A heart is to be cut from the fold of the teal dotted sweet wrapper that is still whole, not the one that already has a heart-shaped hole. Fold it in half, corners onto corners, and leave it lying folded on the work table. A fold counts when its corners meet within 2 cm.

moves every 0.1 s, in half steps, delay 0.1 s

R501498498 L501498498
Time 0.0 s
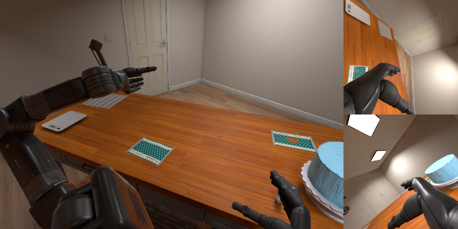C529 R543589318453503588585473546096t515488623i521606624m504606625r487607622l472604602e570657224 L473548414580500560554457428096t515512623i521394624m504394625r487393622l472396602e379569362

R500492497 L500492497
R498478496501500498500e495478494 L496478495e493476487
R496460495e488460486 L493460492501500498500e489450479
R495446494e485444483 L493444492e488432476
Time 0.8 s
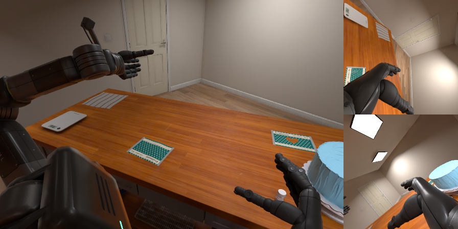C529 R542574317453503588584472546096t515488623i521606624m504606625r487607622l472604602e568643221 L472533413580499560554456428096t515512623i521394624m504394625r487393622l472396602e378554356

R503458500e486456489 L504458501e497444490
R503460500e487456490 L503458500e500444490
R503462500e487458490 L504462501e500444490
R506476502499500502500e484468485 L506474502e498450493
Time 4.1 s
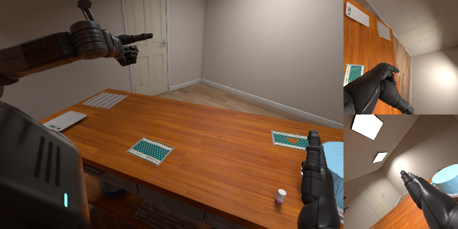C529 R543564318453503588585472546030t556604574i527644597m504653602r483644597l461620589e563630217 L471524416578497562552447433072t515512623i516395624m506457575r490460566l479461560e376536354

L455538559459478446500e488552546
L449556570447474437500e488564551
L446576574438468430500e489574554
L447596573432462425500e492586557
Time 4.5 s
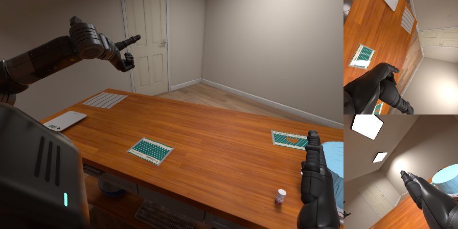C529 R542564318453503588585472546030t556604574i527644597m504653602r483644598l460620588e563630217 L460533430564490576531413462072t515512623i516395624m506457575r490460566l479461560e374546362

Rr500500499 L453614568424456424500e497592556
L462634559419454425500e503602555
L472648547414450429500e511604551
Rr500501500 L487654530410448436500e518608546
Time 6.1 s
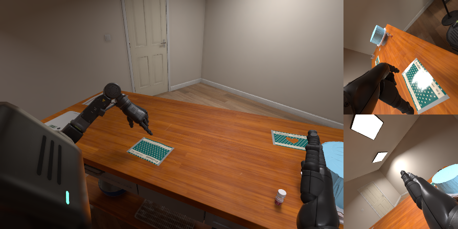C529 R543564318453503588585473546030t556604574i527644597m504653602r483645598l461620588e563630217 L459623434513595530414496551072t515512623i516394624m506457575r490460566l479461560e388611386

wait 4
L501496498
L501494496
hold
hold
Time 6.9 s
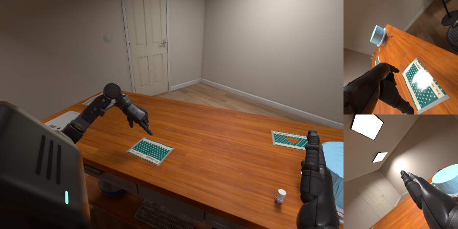C529 R543564318453503588585473546030t556604574i527644597m504653602r483645598l461621588e563630217 L459622434514594530414496551072t515512623i516394624m506457575r490460566l479461560e388611386

L501498498
hold
R501500498 Lt500498501i500502501
R498506506498498496500 Lt500493501i500507501
R491516518497496490500 Lt500488501i500512501
R480530535495494481500 Lt500486501i500512500
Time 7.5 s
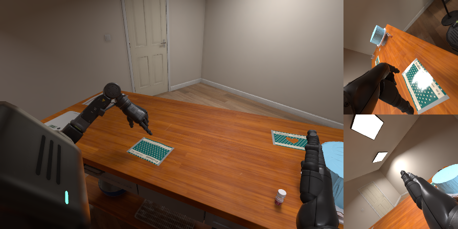C529 R542564319453504588584472546030t556604574i527644597m504653602r483645598l461621588e563630217 L459622434514594530414496551068t515510623i516398625m506457575r490460566l479461560e388611386

R473546552491490473500
R468554561487488467500 Li500508490
R467556563487488467500 Lt500499497i500511483
R466554564487488467500 Lt500496493i500511484
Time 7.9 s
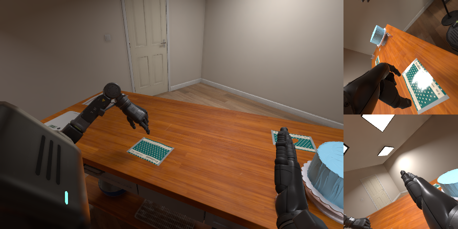C529 R538572327450515585577463552030t556604574i527644597m504653602r483645598l461621588e564630222 L459622434514594530414496551047t515496626i516410625m506457575r490460566l479461560e388611386

R466556564489488469500 Lt501490486i501510491
R463556565487488467500 Lt500490484i501509498
R463558565487488467500 Lt500490488i500504500
R465556566488488466500 Lt500490494i500503500
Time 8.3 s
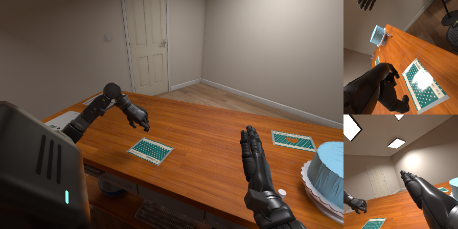C529 R530586342448537577560451563030t556604574i527644597m504653602r483645598l461621588e565628231 L459622434514594530414496551029t516486612i516427608m506457575r490460566l479461560e388611386

R466556564488488466500 Lt500499500i501504499m500500499
R464554563487488467500 Lt501493498i502511496m500500497r500499498l500499498
R463554562487488467500 Lt501499500i500501500m500499500r500499500l500499500
R464554563487488467500 Lt500497499i499497501m500500501l500500501
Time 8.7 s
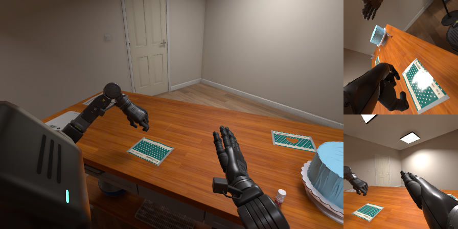C529 R522599356453555568540445573030t556604574i527644597m504653602r483645598l461621588e565623242 L459622434513594530414496551019t516480607i518433607m506457574r490460565l479461559e388611386

R464554563489488469500 Lt500499500l500501501
R463556565489488469500
R461556564488488466500
R461554564488488466500l500499500
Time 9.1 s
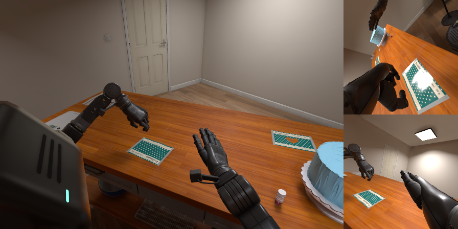C529 R515611370461571559521445581030t556604574i527644597m504653602r483645598l461621588e563618256 L459622434513594530414496551017t517476606i517431608m506457574r490460566l478461560e388611386

R463554562489488469500
R461556564489488469500
R461556564489490469500l499504495
R461554561490490467500
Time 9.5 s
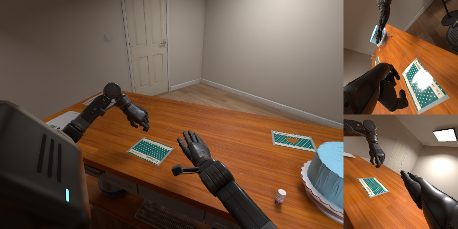C529 R508622382473582550503449586030t556604574i527644597m504653602r483645598l461619590e558611271 L459622434513594530414496551017t517476606i517430608m506457575r490460566l478461560e388611386

R459556560490488470500l499504495e447460573
R457560553493492477500e443470567
R456564544495496486500e440500555
R452570534498498493500e440532542
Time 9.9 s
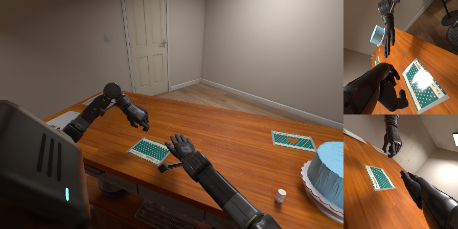C529 R500637396489591541484458589030t556604574i527644597m504653602r483645598l461620588e548604285 L459622434513594530414496551017t517476606i517430608m506457575r490460566l478461560e388611386

R452570526
R457570520
R464562518e448550518
R476556512e459546511
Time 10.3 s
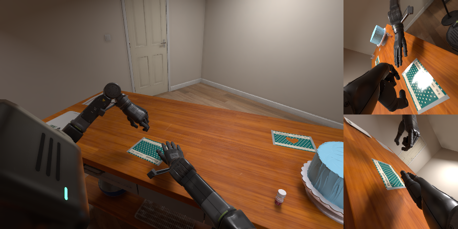C529 R491652403492592539482460590030t556604574i527644597m504653602r483645598l461620588e536611292 L459622434513594530414496551017t517476606i517430608m506457575r490460566l478461560e388611386

R488548503e471536505
R497534498
R501520498
R500508497
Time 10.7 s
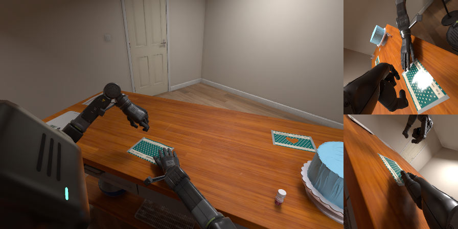C529 R487662405492591540482460590030t556604574i527644597m504653602r483645598l461620588e531619293 L459622434514594530414496551017t517476606i517430608m506457575r490460566l478461560e388611386

R500502497
hold
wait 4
R501494496
hold
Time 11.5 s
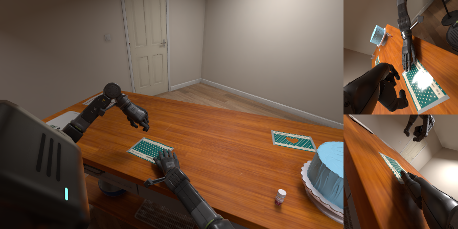C529 R487664405492591540482459590030t556604574i527644597m504653602r483645598l461621588e530619293 L459622434514594530414496551017t517476606i517430608m506457575r490460566l478461560e388611386

hold
hold
R500500497
R500502497
R497506498500500497500
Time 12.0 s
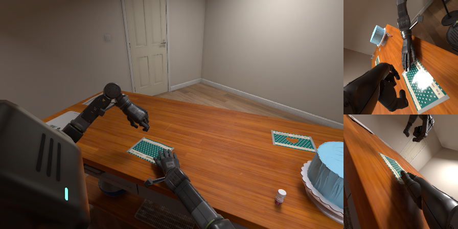C529 R487663404492591540482459590030t556604574i527644597m504653602r483645598l461621588e530619293 L459622434514594530414496551017t517476606i517430608m506457575r490460566l478461560e388611386

R497510498498502496500
R497512498
R497512498498500499500
R497508498498500499500
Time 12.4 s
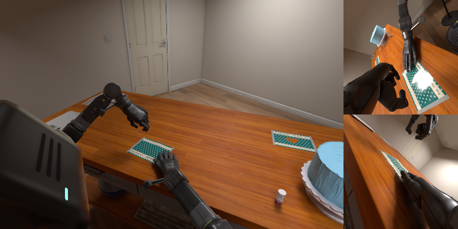C529 R487666404494592539482461590030t556604574i527644597m504653602r483645598l461621588e529620293 L459622434514594530414496551017t517476606i517430608m506457575r490460566l478461560e388611386

R498504499
hold
hold
R501500498498500499500i500499500
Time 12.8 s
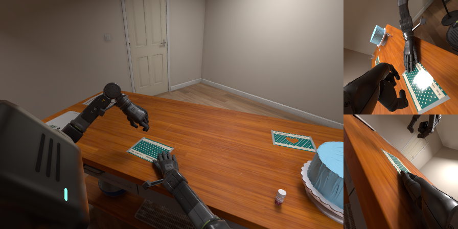C529 R487667405494592539482461590031t556604574i527644596m504654601r483645597l460621588e528621294 L459622434514594530414496551017t517476606i517430608m506457575r490460566l478461560e388611386

Rm501499502
R500500497m501498502
Ri500499501
Rl500499500
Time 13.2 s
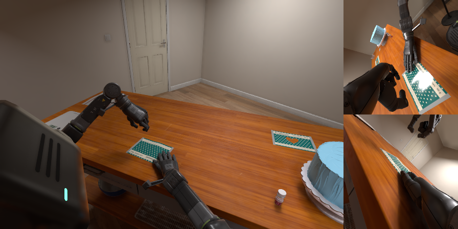C529 R487667405495592538482461590031t556604574i527644595m504655601r483645597l460621588e528620294 L459622434514594530414496551017t517476606i517430608m506457575r490460566l478461560e388611386

Ri501498502m500497503r500499500
hold
Rm500497504l499503496
Ri500499502l499504495
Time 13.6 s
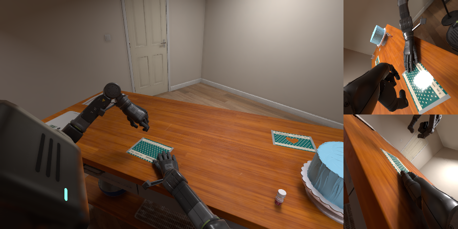C529 R487667405495592539481461590030t556604574i527643596m504654601r483644597l461619589e528620294 L459622434514594530414496551017t517476606i517430608m506457575r490460566l478461560e388611386

Rl499504494
Rl500503496
hold
Rm500496504l500499500
R502500497i500498502 L502500497498500499500
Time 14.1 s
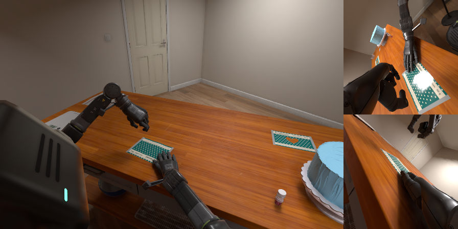C529 R487667405494592539482461590030t556604574i527644596m504654601r483644597l461621588e528621294 L459622434514594530414496551017t517476606i517430608m506457575r490460566l478461560e388611386

R506502492 L504504495494500498500
R514502485l499503495 L506508495491502498500
R524504478 L509512494490502497500
R533502470l499504494 L512516494487502497500
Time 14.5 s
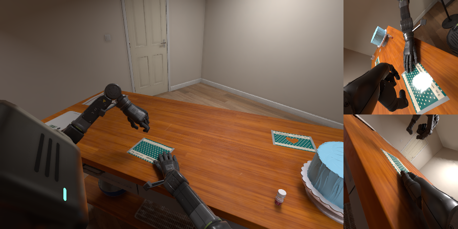C529 R488667403495592539481461590030t556604574i527643597m505654601r483644597l461620589e529621293 L459624433515596525415500552017t517476606i517430608m506457575r490460566l478461560e389612386

R545502461l499503496 L513522493484502498500
R548502456m500496505l500502497 L513524493482502497500
R550502458i499499502 L514524491481502495500
R547502458 L514524491480502497500
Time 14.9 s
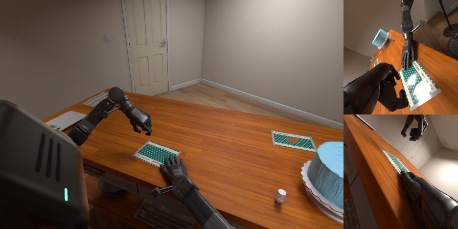C529 R497667396495592539481461590030t556604574i527643597m505654601r483644597l461621588e538622286 L462629432517597514415508553017t517476606i517430608m506457575r490460566l478461560e392615387

R548502456 L514526491480502497500
R548502456 L514526491481502495500
R550502455m499496505 L514526491481502495500
R550502455 L513522493482502497500
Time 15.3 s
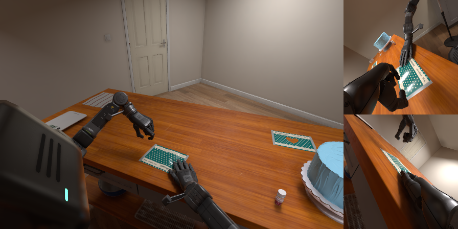C529 R506667388495592539481461590030t556604574i527644597m505654602r483644597l461621588e547621278 L465634430521598499417518552017t517476606i517430608m506457575r490460566l478461560e397618387

R548502456m499497504 L510520493484502498500
R541502463m499496504 L508516493487500497500
R529502472 L506512495491500498500
R516502482 L504508495494500498500
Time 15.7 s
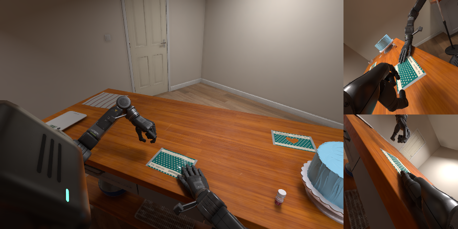C529 R515667381494592539481461590030t556604574i527644597m504654602r483644597l461621588e555620270 L467639428522597488417525550017t517476606i517430608m506457575r490460566l478461560e400621388

Ri499498501m500496503
Rm500495504
hold
Ri500498502
